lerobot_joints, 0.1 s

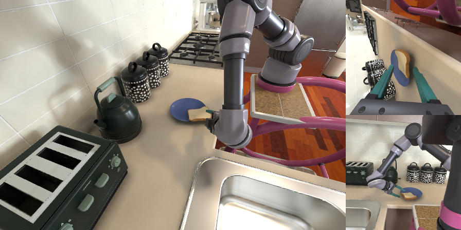R joints -46 56 33 104 -94 113 58, 508 254 71, 39 -74 -55, -11 55 -83, 53. Camera 461 789 562, 28 -69 -67, -94 -35 -3
{"j1.pos": -45.8, "j2.pos": 56.1, "j3.pos": 33.0, "j4.pos": 104.4, "j5.pos": -94.0, "j6.pos": 112.6, "j7.pos": 58.4, "grip.pos": 66}

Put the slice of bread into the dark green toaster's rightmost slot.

{"j1.pos": -55.1, "j2.pos": 62.0, "j3.pos": 23.8, "j4.pos": 97.2, "j5.pos": -95.2, "j6.pos": 123.2, "j7.pos": 46.6, "grip.pos": 66}
